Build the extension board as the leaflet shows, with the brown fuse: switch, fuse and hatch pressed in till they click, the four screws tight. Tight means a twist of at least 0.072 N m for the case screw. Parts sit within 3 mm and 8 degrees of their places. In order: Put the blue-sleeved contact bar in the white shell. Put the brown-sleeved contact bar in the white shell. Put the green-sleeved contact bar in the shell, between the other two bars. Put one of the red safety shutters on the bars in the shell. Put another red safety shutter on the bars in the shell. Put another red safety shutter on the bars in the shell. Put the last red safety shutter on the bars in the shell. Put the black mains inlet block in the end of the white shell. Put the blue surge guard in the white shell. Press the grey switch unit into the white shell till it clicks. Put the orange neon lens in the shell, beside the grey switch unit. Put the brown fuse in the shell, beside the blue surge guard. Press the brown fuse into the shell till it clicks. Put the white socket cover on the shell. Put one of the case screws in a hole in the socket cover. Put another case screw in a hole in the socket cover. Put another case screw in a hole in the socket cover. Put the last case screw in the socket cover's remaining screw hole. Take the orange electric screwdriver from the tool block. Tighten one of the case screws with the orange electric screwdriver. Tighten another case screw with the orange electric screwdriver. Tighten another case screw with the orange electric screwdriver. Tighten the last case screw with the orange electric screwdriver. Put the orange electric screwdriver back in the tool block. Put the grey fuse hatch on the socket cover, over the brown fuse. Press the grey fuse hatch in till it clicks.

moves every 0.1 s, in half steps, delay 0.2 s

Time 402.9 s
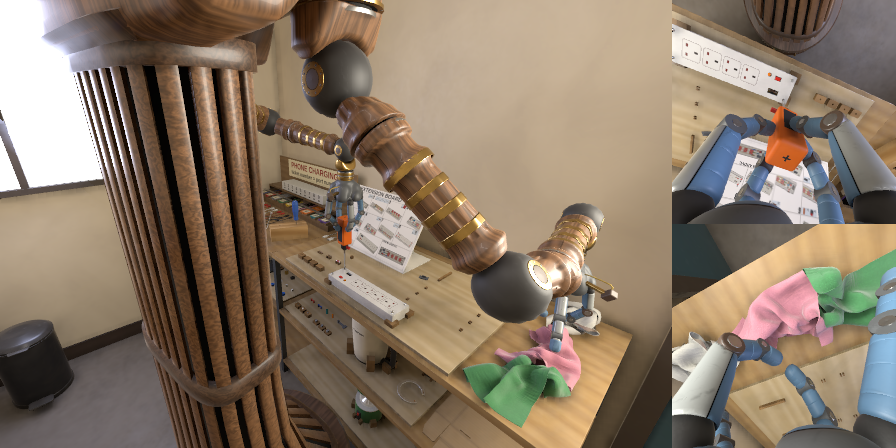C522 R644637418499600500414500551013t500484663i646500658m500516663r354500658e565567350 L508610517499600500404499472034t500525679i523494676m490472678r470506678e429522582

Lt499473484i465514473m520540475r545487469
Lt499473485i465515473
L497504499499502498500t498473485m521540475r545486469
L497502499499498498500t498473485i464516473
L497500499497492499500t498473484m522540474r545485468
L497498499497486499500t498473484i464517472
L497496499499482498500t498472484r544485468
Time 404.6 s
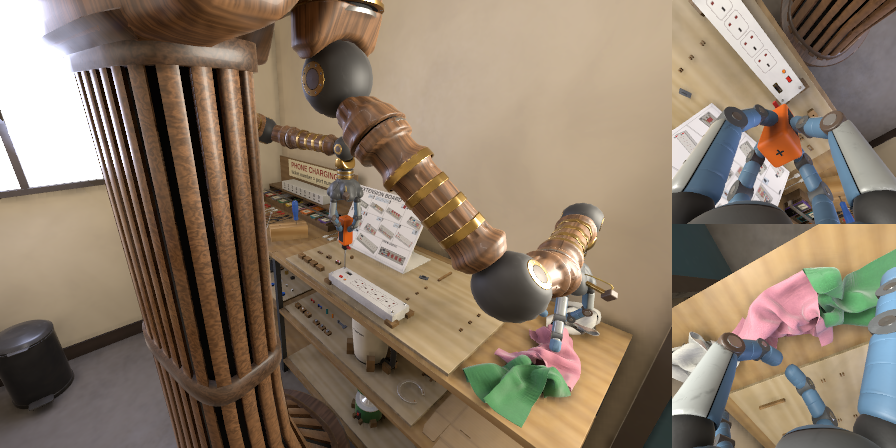C522 R644637418499600500414500551013t500484663i646500658m500516663r354500658e565567350 L508609517500600499430499428034t500525679i531506679m510472678r477494676e425530581

L496486501500496500500t499473484i455499470m492539476r533502475e505490502
Lt499473484i455498469m491539476r533503475
Lt499473484i455497469m490539476r533504475
Lt499473484i455496469m490539476r533505475
hold
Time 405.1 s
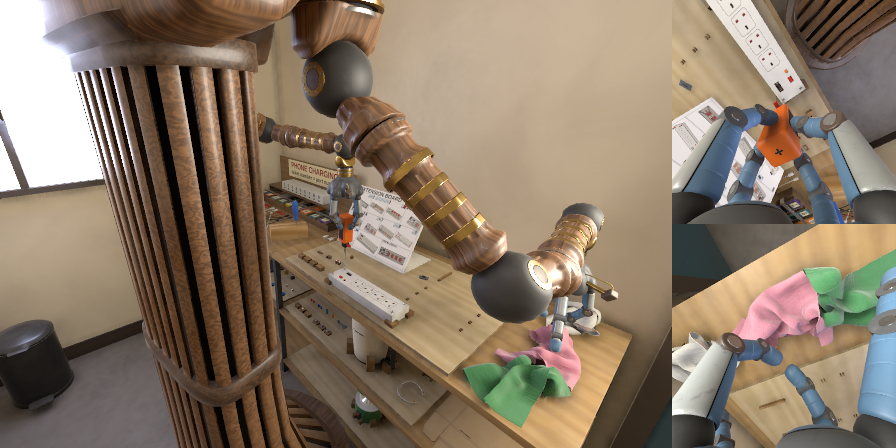C522 R644637418499600500414500551013t500484663i646500658m500516663r354500658e565567350 L508607517500600499434499425034t500525679i531506679m511472678r478494676e425530581

L495496498i455495469m490539476r534506475
L486492490502506499500
L474488482502516499500i455495468m490539476r535506475
L457488469500526500500
L445488460500532500500e494484507
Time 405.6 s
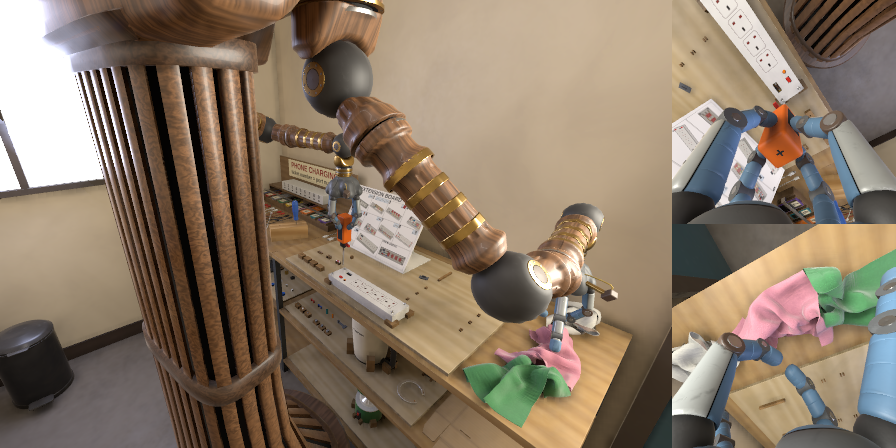C522 R644637418499600500414500551013t500484663i646500658m500516663r354500658e565567350 L506607515500600500432500427034t500525679i530504679m506471678r476497677e425529581

L453492466500526500500i456497469r537504473
L469494479500516500500
L483496489499508503500
L492496495t501472484i458499470m499540476r540503472
hold
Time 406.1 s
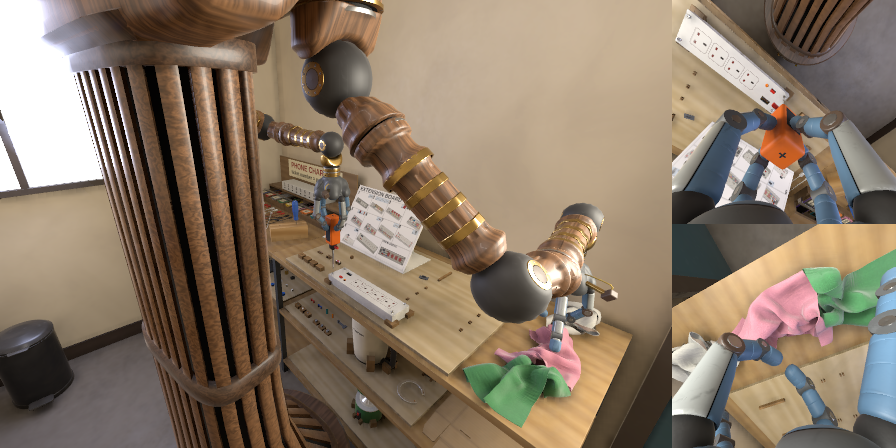C522 R644637418499600500414500551013t500484663i646500658m500516663r354500658e565567350 L496605508501600500417501444035t500525679i528500678m500471679r473500678e423527582

hold
hold
L498504501
L499512503499500498500
L498512501
L496508501
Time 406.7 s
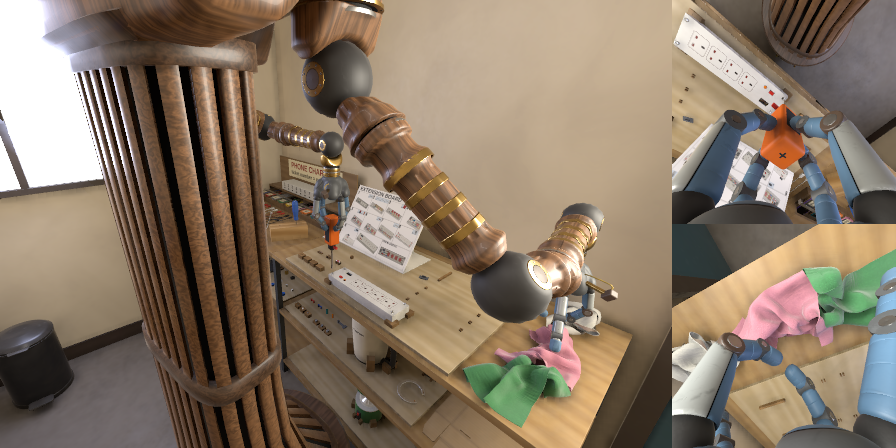C522 R644637418499600500414500551013t500484663i646500658m500516663r354500658e565567350 L496605507500600500417499444035t500525679i527500678m500471679r473500678e423527582

L498506501
L497506499
hold
hold
hold
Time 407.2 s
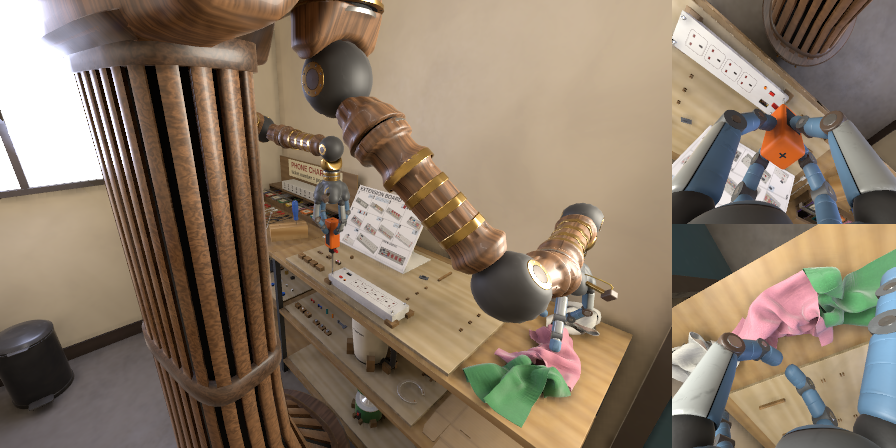C522 R644637418499600500414500551013t500484663i646500658m500516663r354500658e565567350 L496609508500600499417500444035t500525679i527500678m500471679r473500678e423529582

L496500501
L496504501
L497504499
L497506499
L498508501
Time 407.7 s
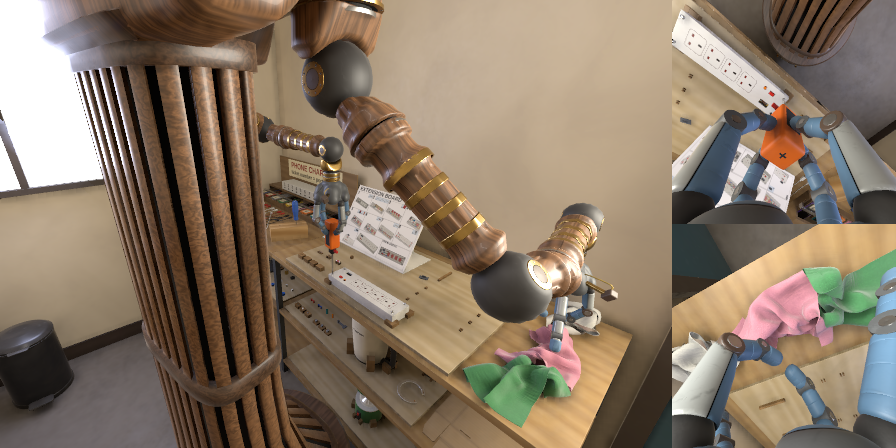C522 R644637418499600500414500551013t500484663i646500658m500516663r354500658e565567350 L496609508500600499417500444035t500525679i527500678m500471679r473500678e422529582

hold
hold
L496508499
hold
hold
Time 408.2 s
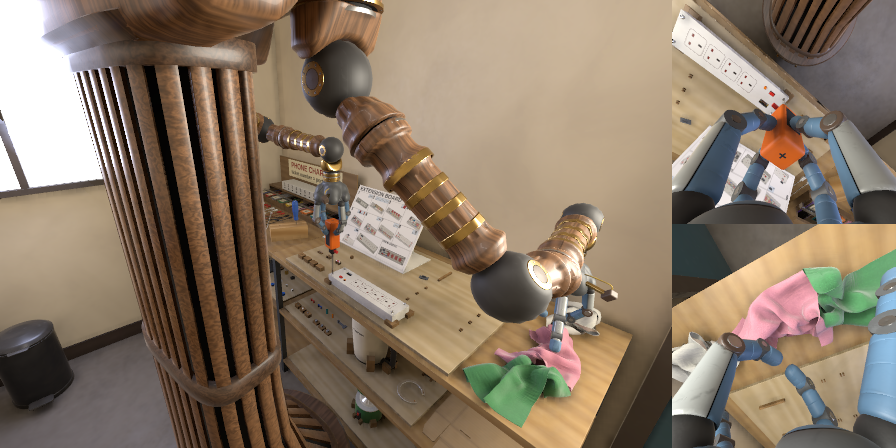C522 R644637418499600500414500551013t500484663i646500658m500516663r354500658e565567350 L496609508500600500417500444035t500525679i527500678m500471679r473500678e422529582

hold
Lt501472484i459499471m500540475r540501472
hold
hold
L497508499
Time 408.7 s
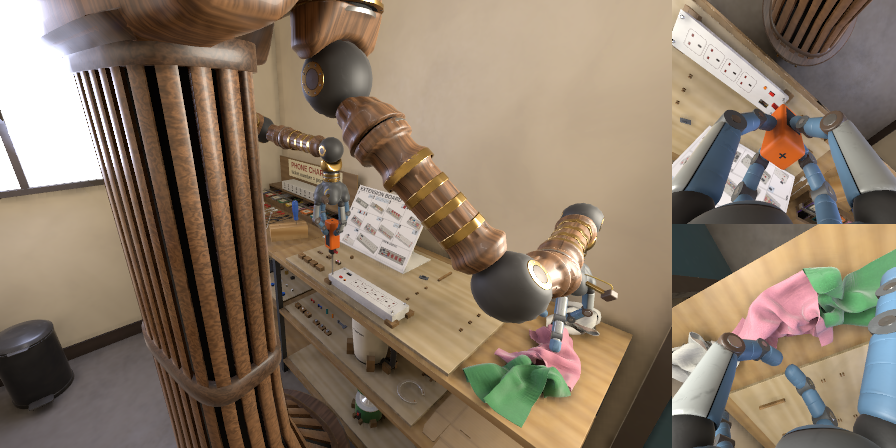C522 R644637418499600500414500551013t500484663i646500658m500516663r354500658e565567350 L496609508500600500417500444035t500525679i527500678m500471679r473500678e422529581

hold
hold
hold
hold
L496508499
